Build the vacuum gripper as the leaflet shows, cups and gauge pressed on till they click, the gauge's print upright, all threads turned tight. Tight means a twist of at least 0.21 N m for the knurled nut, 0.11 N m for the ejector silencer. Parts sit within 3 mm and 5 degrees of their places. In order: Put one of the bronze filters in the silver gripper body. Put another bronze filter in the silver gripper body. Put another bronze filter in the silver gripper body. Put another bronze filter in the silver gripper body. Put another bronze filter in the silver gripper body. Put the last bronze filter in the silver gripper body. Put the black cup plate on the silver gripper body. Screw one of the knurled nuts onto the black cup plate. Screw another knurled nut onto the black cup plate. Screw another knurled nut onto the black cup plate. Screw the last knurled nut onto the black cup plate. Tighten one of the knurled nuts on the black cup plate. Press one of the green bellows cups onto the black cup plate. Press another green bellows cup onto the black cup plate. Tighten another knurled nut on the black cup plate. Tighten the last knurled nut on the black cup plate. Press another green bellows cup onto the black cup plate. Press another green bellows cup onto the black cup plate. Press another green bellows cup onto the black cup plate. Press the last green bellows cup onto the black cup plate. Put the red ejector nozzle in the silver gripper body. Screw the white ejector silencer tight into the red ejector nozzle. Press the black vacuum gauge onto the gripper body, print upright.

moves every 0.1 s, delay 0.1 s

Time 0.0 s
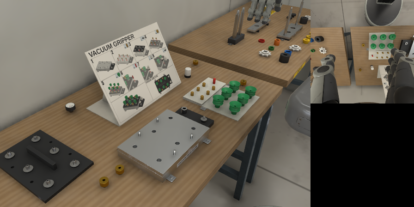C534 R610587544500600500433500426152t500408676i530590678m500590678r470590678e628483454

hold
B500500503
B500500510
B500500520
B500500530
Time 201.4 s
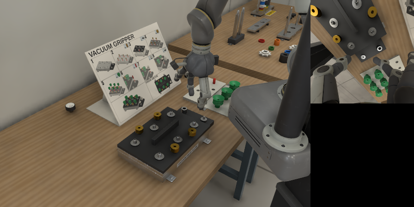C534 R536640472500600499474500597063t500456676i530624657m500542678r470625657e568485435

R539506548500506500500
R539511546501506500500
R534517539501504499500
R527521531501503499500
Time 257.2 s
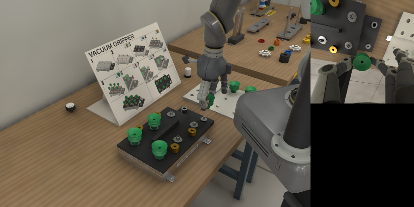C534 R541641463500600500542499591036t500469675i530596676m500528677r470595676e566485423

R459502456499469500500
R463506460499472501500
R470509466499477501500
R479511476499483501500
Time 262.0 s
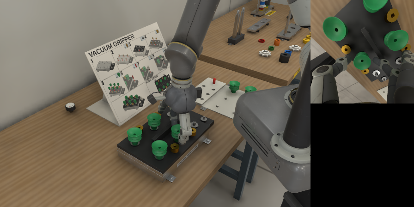C534 R516650436499600501477499597063t500456675i530618663m500542678r470615665e550490417

R512478516500501500500i500505496r500507494
R519485529499503499500i500504497
R527491539499505499500i500503497r500503498
R532496545500505500500
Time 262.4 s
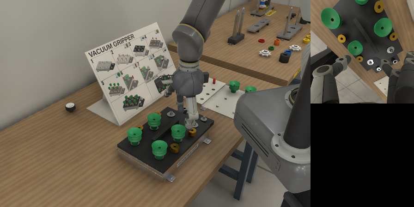C534 R523641446500600501480499598064t500455676i530623659m500542678r470623658e561485417

R534499548500505500500i500502498
R534500549500505500500
R534500549500505499500
R535500548501505499500
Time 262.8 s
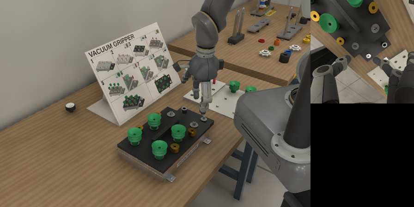C534 R538640467499600500487500599064t500455676i530624657m500542678r470625657e567485426

R535500549501506500500
R534501549500506500500
R534500549500505499500
R534500548501505499500
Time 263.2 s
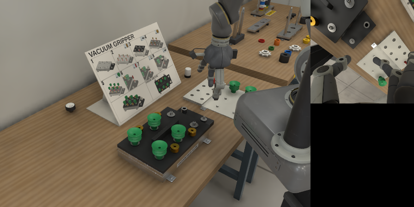C534 R554641489499600499496501600064t500455676i530624657m500542678r470625657e572488437

R534500548501505500500
R535501549500505500500
R535504549500505499500
R533508547501505499500
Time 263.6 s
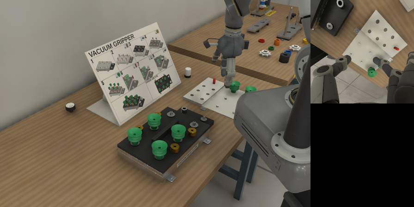C534 R569641510500600499503501600064t500455676i530624657m500542678r470625657e576492449

R531512544501505500500
R527516538501504500500
R522520530501503500500
R514520520501503500500
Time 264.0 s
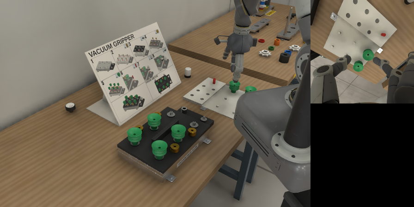C534 R583647529500600499510501599064t500455676i530624657m500542678r470625657e580502463

R507517512
R503509505
hold
hold
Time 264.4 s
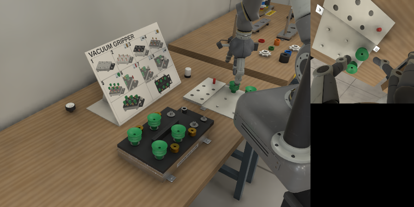C534 R586653533500600499512501599064t500455676i530624657m500542678r470625657e582508471

hold
hold
R500511500t500505500m500495500
R499520500
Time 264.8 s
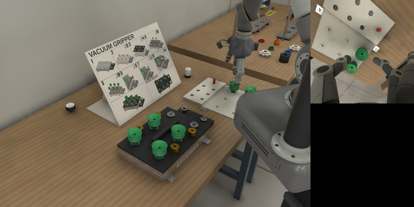C534 R586653533500600500512500599063t500455676i530624657m500542678r470625657e582508470

R499523501t500505500
R500520501t500505500m500496500
R500516499t500505500m500496500
R500512500t500505500m500496500
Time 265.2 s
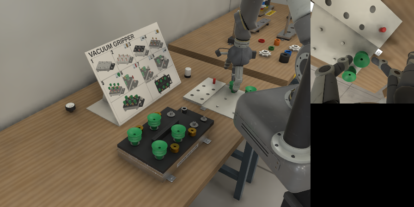C534 R586663533500600500512500599053t500461676i530624657m500537678r470625657e581513475

R500507500t500505500m500496500
R500502500t500505500m500496501
Rt500505500m500496501
Rt500505500m500495500
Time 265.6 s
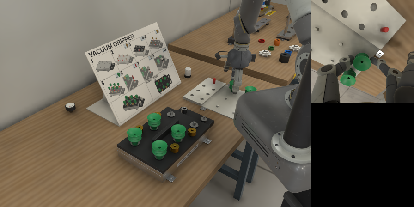C534 R586665533500600500512500599043t500466676i530624657m500532678r470625657e581515477

Rt500501500m500494500
Rt500505499i500499501m500492498r500499501
R500498500t500514496i500494505m500479493r500496503
R500489499t500523492i500493506m500467486r500492506
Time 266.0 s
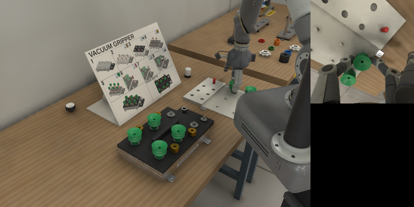C534 R586665533500600500512500599039t500467676i530624657m500530679r470625657e581515477

R498477498t500525491i500492506m500464485r500493506
R492467494500501500500t500525491i500492506m500464485r500492506
R485463487i500492506r500492506
R474467477500502500500i500492505r500492506
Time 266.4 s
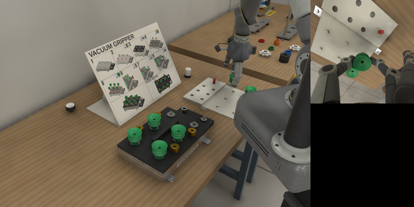C534 R583654531500600500513500599036t500469676i530615665m500529678r470615665e581509471

R464475469500503500500i500492505r500492505
R457485465500503500500i500492505r500492505
R455492463499503500500i500492505r500492505
R455497462499503500500i500492505r500492504
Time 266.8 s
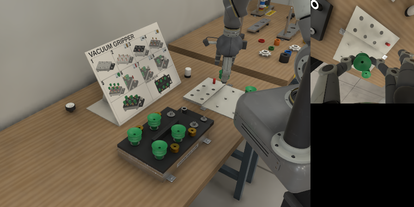C534 R566645518500600501517499599036t500469676i530605671m500529678r470606671e574498457

R455499462499503500500
R455500462499503500500i500496502
R455500463500502500500r500496502
R456500462500502500500
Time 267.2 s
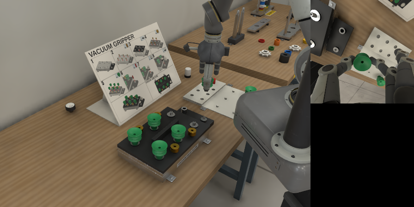C534 R546644501500600500522500598036t500469676i530598675m500529678r470599675e565495447

R455500462499503500500i500498500r500496502
R455500463499503501500
R457501464500503501500i500498501
R462503467500503500500
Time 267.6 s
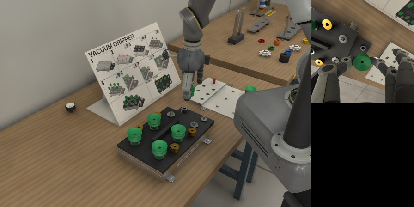C534 R526644484500600500526500597036t500469676i530595676m500529678r470595676e556494437

R469504472500502500500
R476506480
R484506487499501501500
R492504494
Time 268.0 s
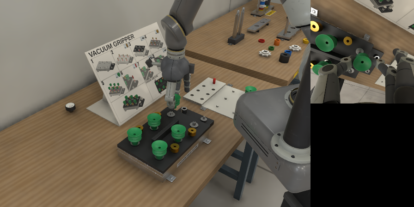C534 R513646473500600501529499596036t500469676i530595676m500529678r470595677e548495430

hold
hold
hold
Rt500529489i500500499m500458481r500501499
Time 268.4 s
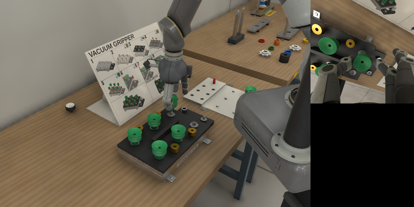C534 R512647472500600500529500596036t500469676i530595677m500529678r470595677e547496430

R500502499501500500500t500539482i500501499m500445468
R500504498t500540481m500443466
R500505499i500501500
R500505500i500499500r500499500
R500505500
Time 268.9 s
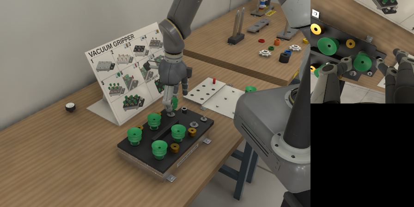C534 R512649472500600501529499596035t500470675i530596676m500529678r470595676e546496430

R500505500
R500505500
R500505500
R501505500
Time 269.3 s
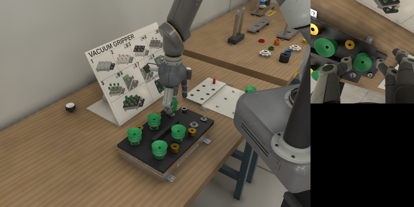C534 R512651472500600501529499596035t500470675i530594676m500529678r470594676e545498431

R501505500
R500506500
R500507500
R500509501
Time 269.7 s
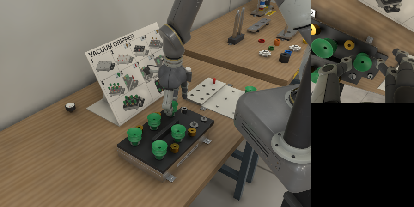C534 R512652472500600501529499596035t500471675i530594676m500529677r470594676e544498432

R501511501500500499500
R501513501
R501513501
R501512501
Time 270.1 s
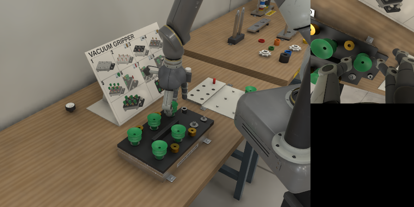C534 R512653471500600502529499596035t500471675i530594676m500529677r470594676e543499432

R501509501
R501507501
hold
hold
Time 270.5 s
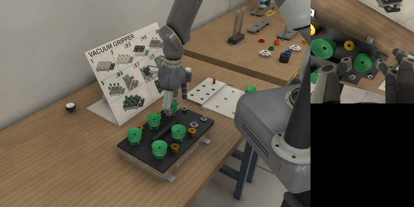C534 R512653472500600502529499596035t500470675i530594676m500529677r470594676e544499431

R500500501500500500500
hold
hold
hold
R500500500
